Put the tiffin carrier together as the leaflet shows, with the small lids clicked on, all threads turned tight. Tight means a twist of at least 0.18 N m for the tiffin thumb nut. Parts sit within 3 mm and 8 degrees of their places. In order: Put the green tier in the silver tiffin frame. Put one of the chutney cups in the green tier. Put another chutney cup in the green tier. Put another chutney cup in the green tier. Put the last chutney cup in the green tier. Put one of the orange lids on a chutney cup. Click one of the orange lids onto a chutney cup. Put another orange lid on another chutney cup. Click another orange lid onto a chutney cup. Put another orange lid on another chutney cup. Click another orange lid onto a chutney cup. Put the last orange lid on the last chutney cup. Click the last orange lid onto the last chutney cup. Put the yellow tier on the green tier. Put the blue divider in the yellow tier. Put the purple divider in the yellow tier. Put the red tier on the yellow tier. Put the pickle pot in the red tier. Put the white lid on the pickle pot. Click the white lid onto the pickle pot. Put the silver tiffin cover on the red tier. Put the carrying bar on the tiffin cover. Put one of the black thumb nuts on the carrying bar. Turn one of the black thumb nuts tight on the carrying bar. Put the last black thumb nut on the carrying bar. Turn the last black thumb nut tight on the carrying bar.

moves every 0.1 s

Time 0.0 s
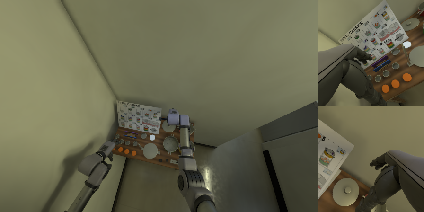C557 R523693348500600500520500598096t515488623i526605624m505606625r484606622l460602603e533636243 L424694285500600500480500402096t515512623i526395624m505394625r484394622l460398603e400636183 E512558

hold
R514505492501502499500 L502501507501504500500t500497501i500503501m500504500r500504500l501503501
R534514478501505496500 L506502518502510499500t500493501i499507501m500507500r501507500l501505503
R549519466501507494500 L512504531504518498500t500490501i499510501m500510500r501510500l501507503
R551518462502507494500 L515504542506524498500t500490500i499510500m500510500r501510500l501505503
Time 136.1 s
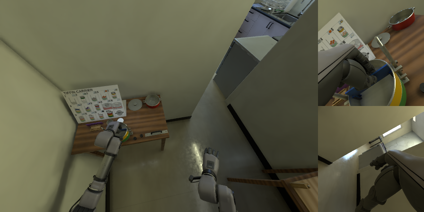C557 R577684276544588517517473595096t515488623i526605624m505606625r484606622l460602603e563648162 L428693324501600510511509401000t515460624i521447625m505447624r488457556l472460550e422655215 E512558

L500508499
L500515499499500499500
L500517499
L500513499
L500508499
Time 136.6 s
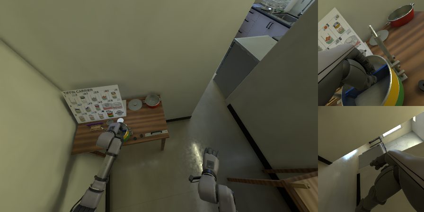C557 R577684276544588517517473595096t515488623i526605624m505606625r484606622l460602603e563648162 L428699324502600509511509401000t515460624i521447625m505447624r488457556l472460550e423655215 E512558

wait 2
L500501499t503480492i499514494m500508497
L500500499t501493498i500505498m500503499
Lt500501500i500499500m500500499
L500499499m500499500
L500497499t500501500
L500493500i500500499m500500499
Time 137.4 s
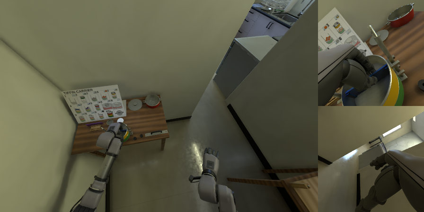C557 R577684276544588517517473595096t515488623i526605624m505606625r484606622l460602603e563648162 L428698324502600509511508401002t515462624i521445626m505445625r488457556l472460550e423655215 E512558

L500483500t500503500i500498499m500498499
L498471501t500506500i501492499m500493499r500501503l500501503
L490460504t500509500i501489500m500490500r500501505l501502505
L481454509500499501500t500506500i501492501m500492501r500501505l501502506
L468458517499499501500i500497501r500501506l500501505
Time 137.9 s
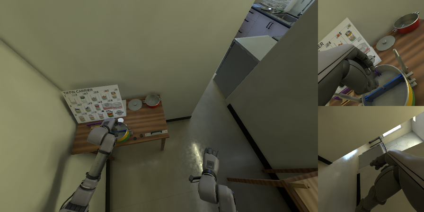C557 R577684276544588517517473595096t515488623i526605624m505606625r484606622l460602603e563648162 L424683326502600509511509401020t515470624i522435625m505436624r488458560l473462555e415653218 E512558

L459468523t500501500r500501505l500501504
L450479526499499501500r500501504
L448489526500498501500
L448501522500498500500
L446510519500498500500
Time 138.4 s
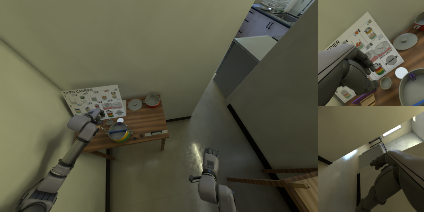C557 R577684276544588517517473595096t515488623i526605624m505606625r484606622l460602603e563648162 L399673338500600507514507401022t515471624i522434626m505435625r489460566l473463559e387636230 E512558

L445519512
L447525507500499501500
L449532503500499501500
L450535502500499501500
L453538502500499501500
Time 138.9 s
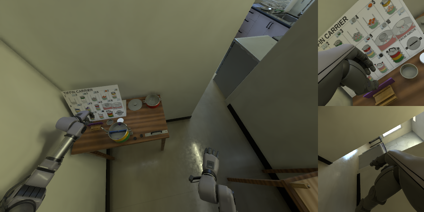C557 R577684276544588517517473595096t515488623i526605624m505606625r484606622l460602603e563648162 L369688341500600507516506401022t515471624i522434626m505435625r489460566l473463559e379629233 E512558

L456539502
L466536503
L476529503500499501500
L488518502
hold
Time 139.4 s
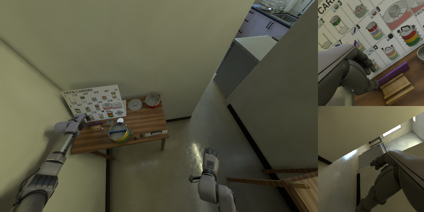C557 R577684276544588517517473595096t515488623i526605624m505606625r484606622l460602603e563648162 L356702342499600506517507402022t515471624i522434626m505435625r489460566l473463559e385632242 E512558

L500502500
hold
hold
hold
hold
L500511501
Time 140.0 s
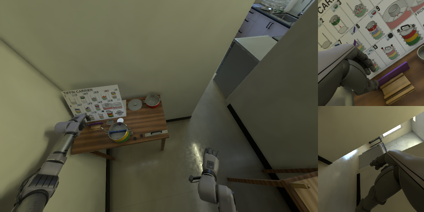C557 R577684276544588517517473595096t515488623i526605624m505606625r484606622l460602603e563648162 L355703342499600506517507402022t515471624i522434626m505435625r489460566l473463559e385632242 E512558

L500521503
L501522503
L501517501
L499512499
L500509499
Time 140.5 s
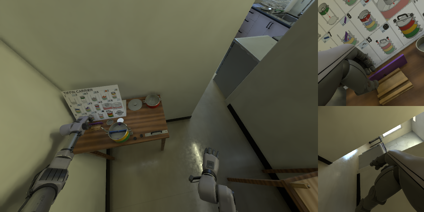C557 R577684276544588517517473595096t515488623i526605624m505606625r484606622l460602603e563648162 L355712343499600506517506402022t515471624i522434626m505435625r489460566l473463559e391635248 E512558

hold
L500501501
hold
hold
Lt500499500i500503499m500501500
Lt500496500i499506499m500505500
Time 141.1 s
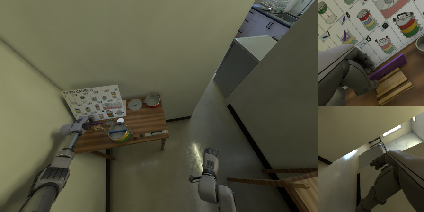C557 R577684276544588517517473595096t515488623i526605624m505606625r484606622l460602603e563648162 L356713343499600506517506402021t515471624i522435625m505435625r489460566l473463559e392635248 E512558

Li500505500
Lt500497500m500505500
Lt500497500i500504500m500505500
Lt500497500i500505500m500505500
Lt500497500i500505500m500505500
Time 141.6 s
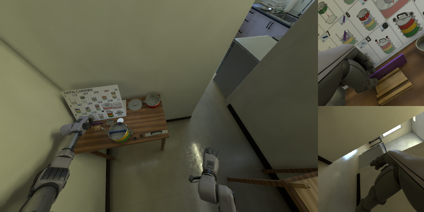C557 R577684276544588517517473595096t515488623i526605624m505606625r484606622l460602603e563648162 L356713343499600506517506402008t515466624i521443625m505443625r489460566l473463559e392635248 E512558

Lt500497500i500505500m500505500
Lt500497500i500505500m500505500
Lt500496500
Lt501495498i500503498m500502498
Lt502483493i499507496m500507495r500500498l500499498
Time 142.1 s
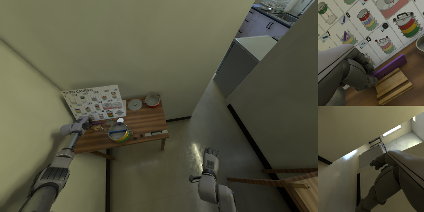C557 R577684276544588517517473595096t515488623i526605624m505606625r484606622l460602603e563648162 L356713343499600506517507402001t515464624i521447626m505448625r489460566l473463559e392635248 E512558

Lt503474488i499512494m500511493r500500497l500500497
Lt503473488i499514494m500512493r500500497
Lt503475488r500500497l500500498
L500498500r500500497l500500498
L500496500r500500497l500500498
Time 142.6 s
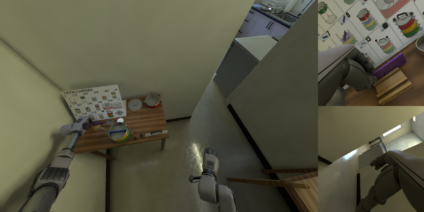C557 R577684276544588517517473595096t515488623i526605624m505606625r484606622l460602603e563648162 L356712343499600506517506402000t515461623i521447625m505448624r489460561l473462555e392635248 E512558

L500493500i499515493m500513493r500499497l500500498
L500491500
L500488500r500499498l500499498
L500484500500501500500
L503480500500502500500m500512493r500499498
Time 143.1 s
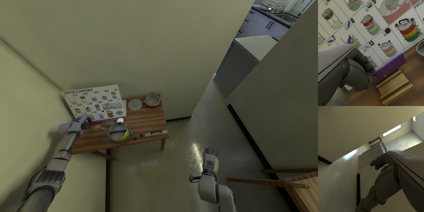C557 R577684276544588517517473595096t515488623i526605624m505606625r484606622l460602603e563648162 L356707343499600506516507402000t515461623i521447625m505448624r488459557l473462552e388634245 E512558

L507477499500505500500l500499499
L517474498500513500500
L526472498500521500500
L537469497500527499500
L545467496500530499500r500499500l500499499
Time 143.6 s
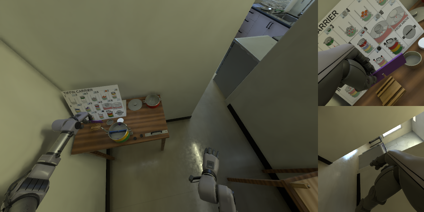C557 R577684276544588517517473595096t515488623i526605624m505606625r484606622l460602603e563648162 L364695343499600507495507400000t515461623i521447625m505448624r488458556l472461551e379627238 E512558

L550467494500531499500
L553469493500530499500
L554472492500529499500
L554475490500530499500
L553480488500530499500
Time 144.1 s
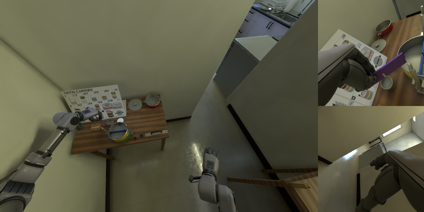C557 R577684276544588517517473595096t515488623i526605624m505606625r484606622l460602603e563648162 L393678339503600506441507420000t515461623i521447625m505448624r488457556l472460551e373621237 E512558

L552484487500531499500
L549492485499531499500
L544499485499531499500
L537508486500531499500
L528515488500530499500
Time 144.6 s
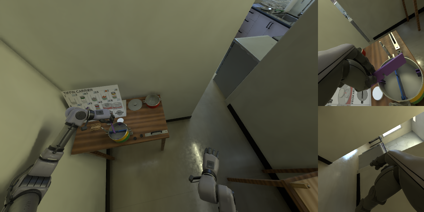C557 R577684276544588517517473595096t515488623i526605624m505606625r484606622l460602603e563648162 L416675332506600503408507462000t515461623i521447625m505448624r488457556l472460551e382629243 E512558

L519521492500525499500
L509521497500517500500
L503515499499509500500
hold
L500500500500501500500
